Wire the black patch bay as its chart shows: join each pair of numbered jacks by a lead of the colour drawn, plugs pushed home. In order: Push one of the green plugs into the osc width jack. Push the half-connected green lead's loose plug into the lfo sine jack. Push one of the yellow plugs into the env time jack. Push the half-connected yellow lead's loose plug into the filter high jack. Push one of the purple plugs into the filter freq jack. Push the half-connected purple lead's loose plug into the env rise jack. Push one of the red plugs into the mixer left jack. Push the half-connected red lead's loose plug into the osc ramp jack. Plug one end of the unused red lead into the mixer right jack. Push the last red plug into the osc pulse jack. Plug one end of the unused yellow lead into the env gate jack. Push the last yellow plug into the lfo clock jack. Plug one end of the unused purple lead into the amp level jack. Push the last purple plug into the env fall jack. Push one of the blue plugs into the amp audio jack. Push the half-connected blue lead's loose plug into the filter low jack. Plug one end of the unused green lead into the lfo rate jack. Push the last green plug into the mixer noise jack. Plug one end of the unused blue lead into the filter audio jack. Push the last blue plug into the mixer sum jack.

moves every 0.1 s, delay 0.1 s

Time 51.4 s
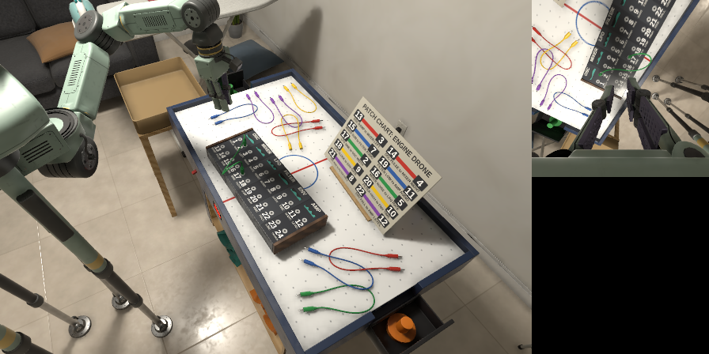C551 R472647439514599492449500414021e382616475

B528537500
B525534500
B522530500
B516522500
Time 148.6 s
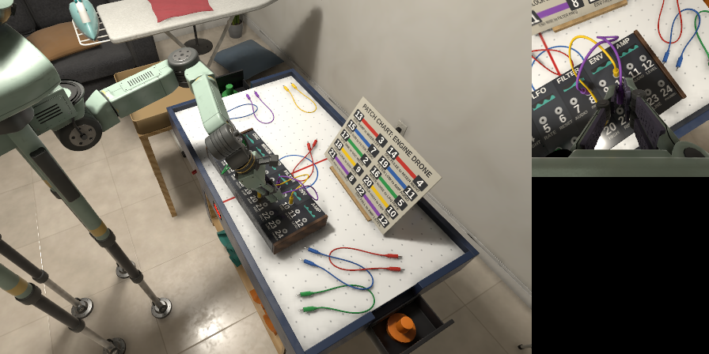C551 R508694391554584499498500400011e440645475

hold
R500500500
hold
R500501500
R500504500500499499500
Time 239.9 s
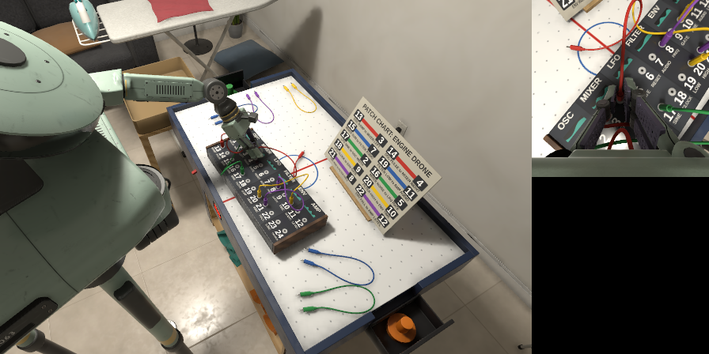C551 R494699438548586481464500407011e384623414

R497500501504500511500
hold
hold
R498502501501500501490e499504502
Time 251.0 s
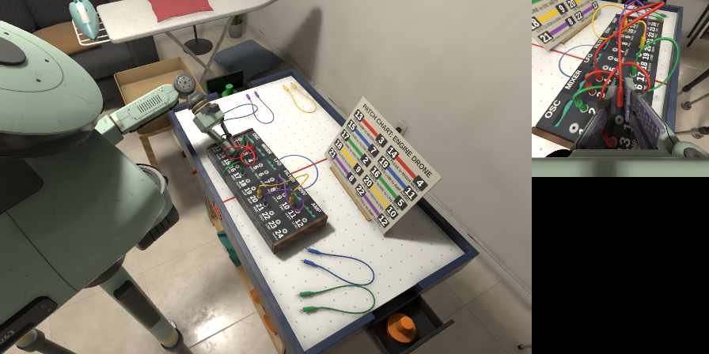C551 R473696441561559447434500424010e372670410

R498507504
R494504507
R493502507
R495503504
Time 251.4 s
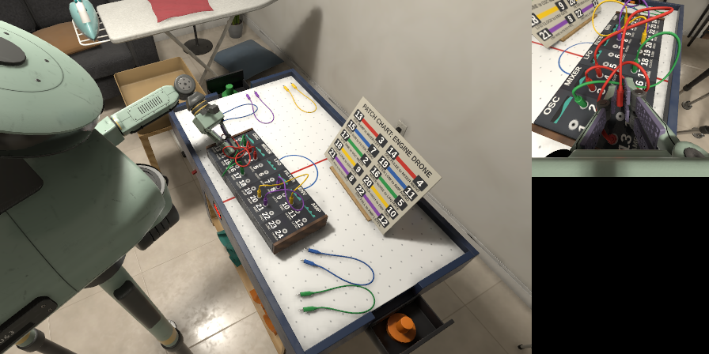C551 R472698442561559447434500425010e372671410

R497505502
R497505502
R497505503502499502500
R497504503507499507500
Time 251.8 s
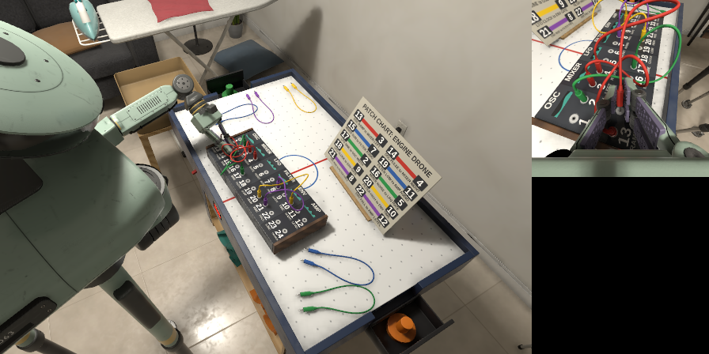C551 R470699443561558447434500425010e372672409

R496504504510500512500
R496503505511500513500
R495502506511499513504
R495502506512499514500e500468503
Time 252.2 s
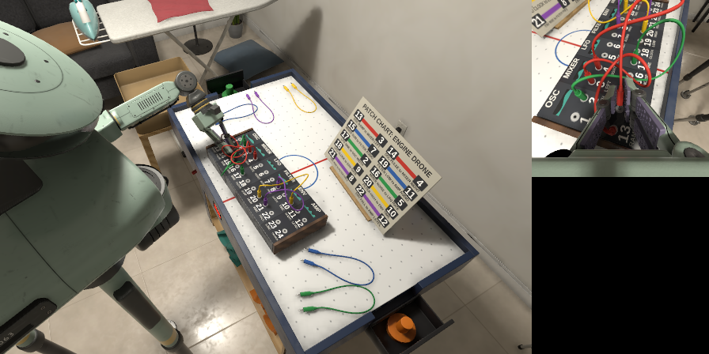C551 R470699443554570453434500425011e372665410

R496502505512500514500
R497502503512500513500
R497502503511500513500
R497502504511500513500
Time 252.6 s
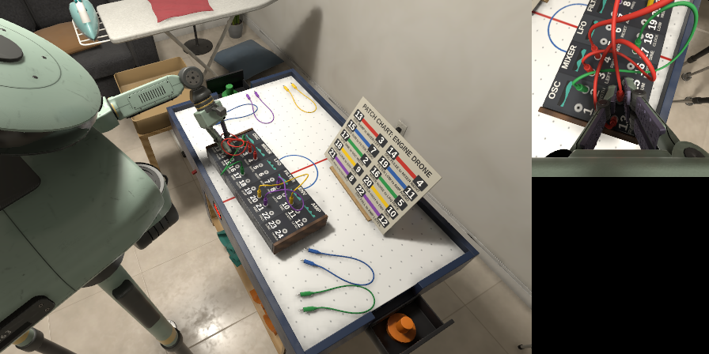C551 R469698444540585465434500424011e372653412

R498502502509500510500
hold
hold
R498501502
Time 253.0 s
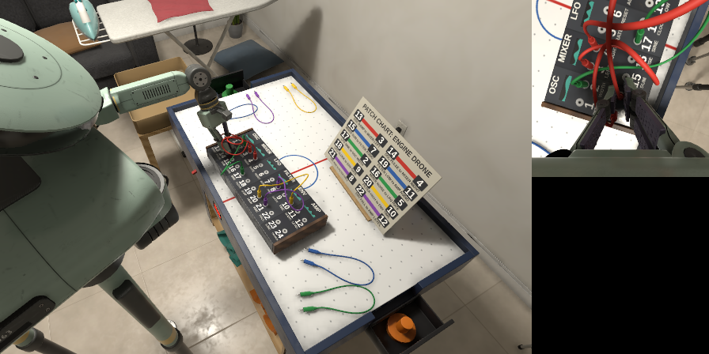C551 R469699444530592475434501424011e373646413

hold
R499502502501500502490
R499504501
R499507501
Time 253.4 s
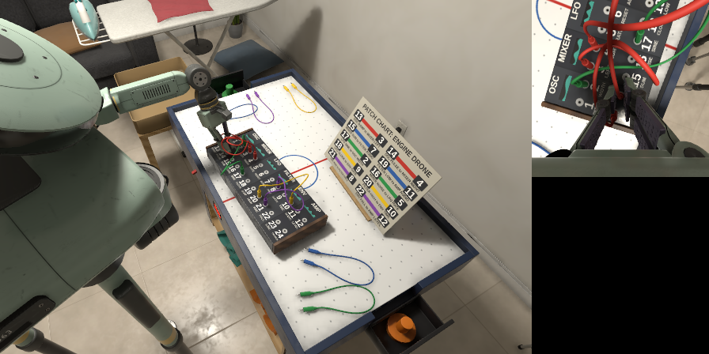C551 R469699444529592475434500424011e374646413

R499509501
R499509501
R499512501
R499514501
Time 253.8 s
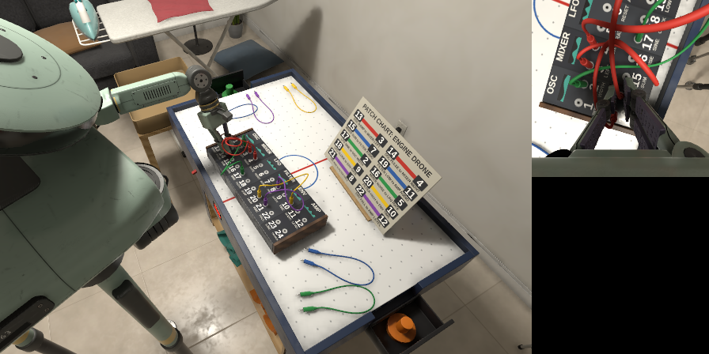C551 R469700444529592475434500424010e374647413

R499515501
R499514501
hold
hold
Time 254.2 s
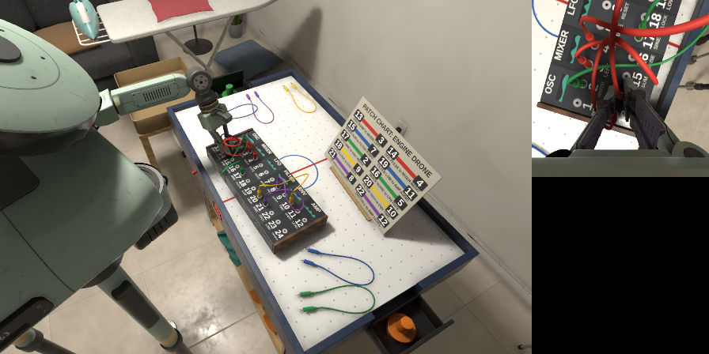C551 R469701444529592475434501424010e374647413

R500507500
R500502500500500501510
R500500500
hold
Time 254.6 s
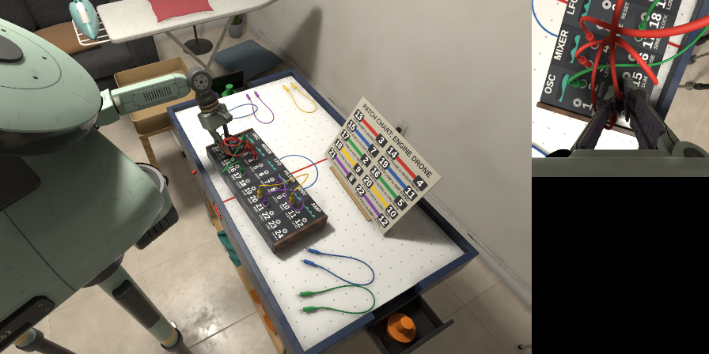C551 R469701445529592475434500424011e374647413

hold
R500500500
hold
hold
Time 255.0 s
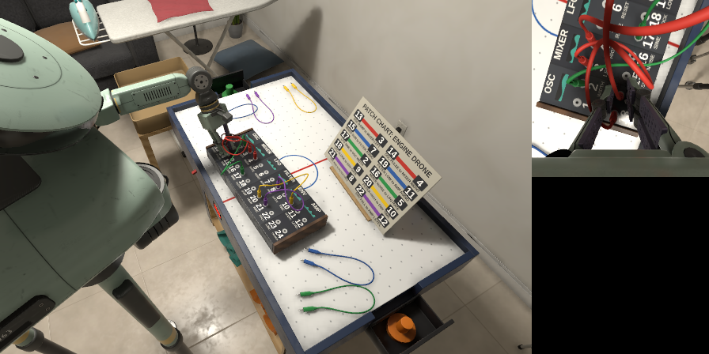C551 R469701445529592475435500424021e374647413

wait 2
R499496501
R497490502
R496480504
R495470505501500501500
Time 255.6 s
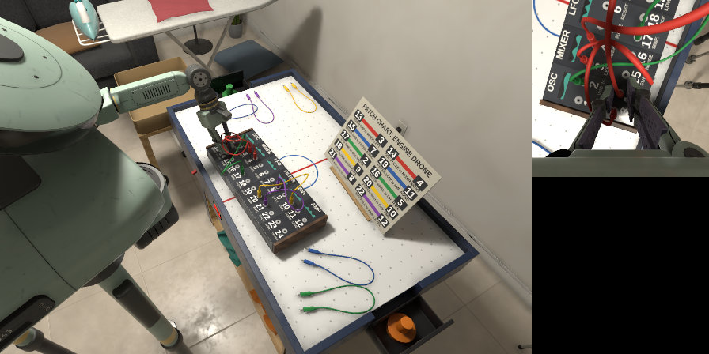C551 R468698445529593475435500424021e373646413

R495457505502500502500
R496445504502500502500
R498434501503500503500
R500431500503500504500
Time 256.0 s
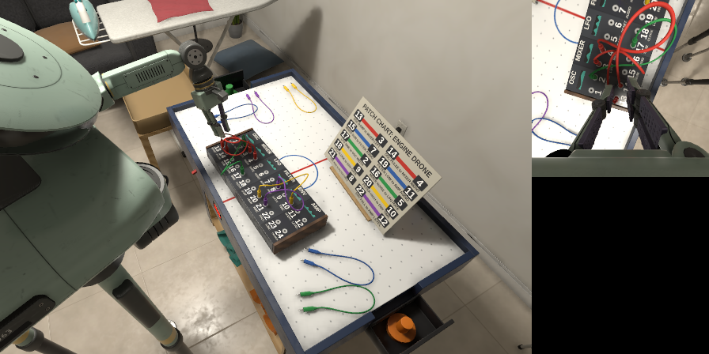C551 R466679447526594478435500424021e374637412

R502433499503500504500e515458497
R501442499502500504500e515463496
R500458499502500503500e512474497
R501473500e508485498
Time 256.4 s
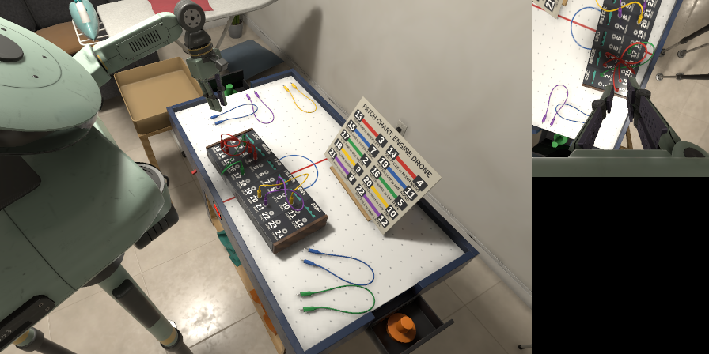C551 R466652447521596482435500424021e380621410

R501487500
R500496500
hold
hold
R500500500
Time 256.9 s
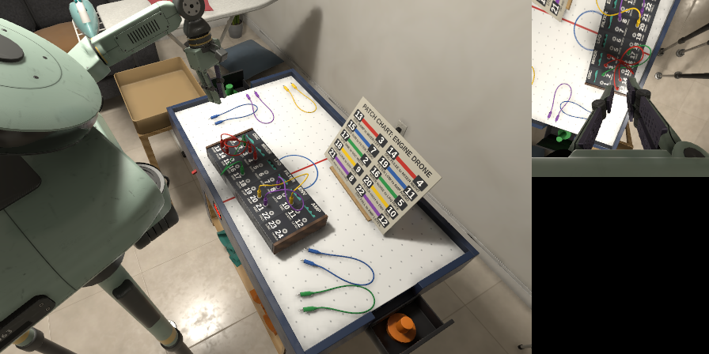C551 R466647447520596483435500424021e382617410

hold
Re501509506
Re502519512
Re502522513
hold
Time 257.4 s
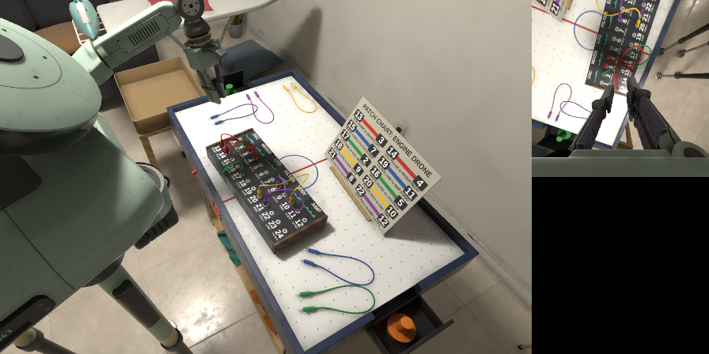C551 R466647447521596483435500424021e382620412

hold
hold
hold
B501503500
B503507500
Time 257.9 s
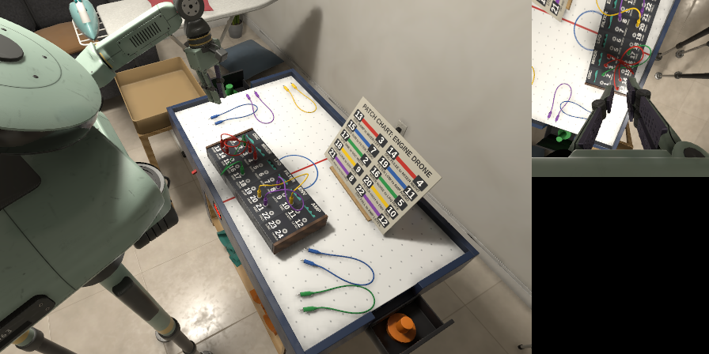C551 R466647447520596483435500424021e382623414

B505512500
B508517500
B510522500
B512527500
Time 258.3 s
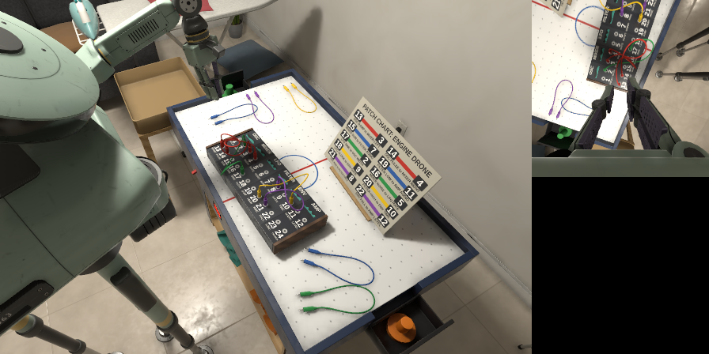C551 R464647452520596483435500424021e380623418

B513530500
B515534500
B516537500
B518539500
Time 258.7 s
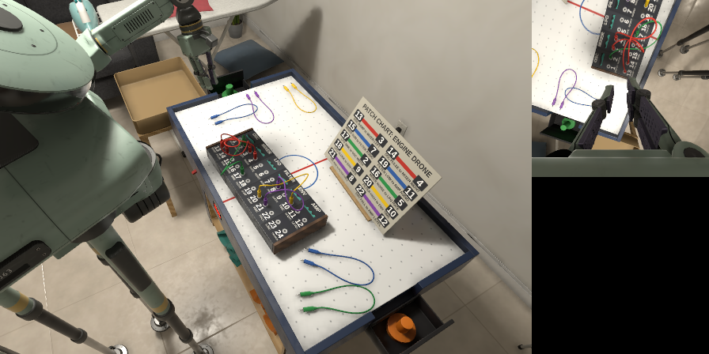C551 R457647465520596483435500424021e375623430

B519542501
B520544501
B520546500
B520545500
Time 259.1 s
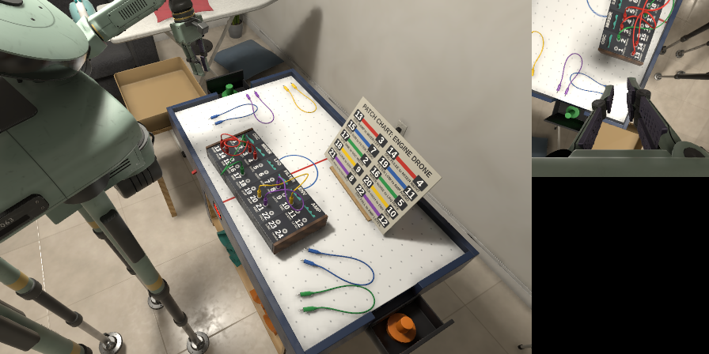C551 R449647482520596483435500424021e366623447

B520545500
B520544500
B519543500
R500500500 B518541500
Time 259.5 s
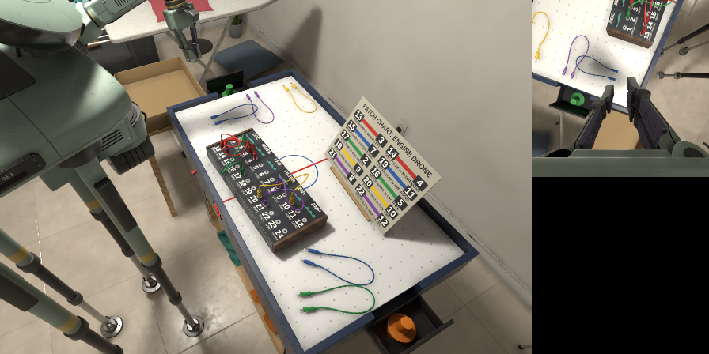C551 R440647501520596483435500424021e358623466

B517539500
B517536500
B515533500
B513529500
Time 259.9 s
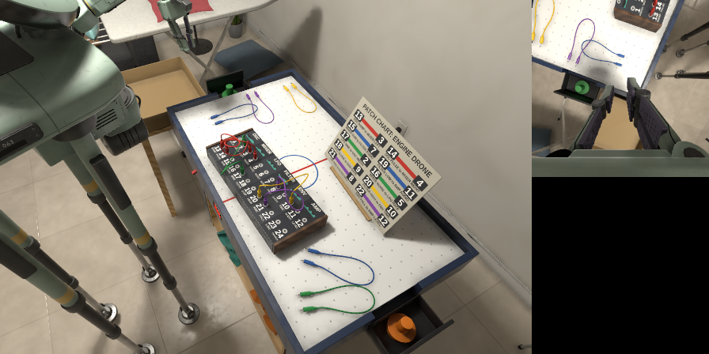C551 R433647517521596482435500424021e350623482

B511525500
B509521501
B507516501
B505510500
